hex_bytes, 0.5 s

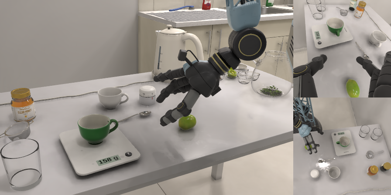R 55 351 740, -73 68 4, -5 -11 99, 91, tips 0 -59 176, 30 125 157, 0 55 178, -30 124 157. Camera 1202, 0 40 92, 100 -1 0

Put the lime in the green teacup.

518A4347999881E74A69C8007FA8028008027FC80080B8008008037F1
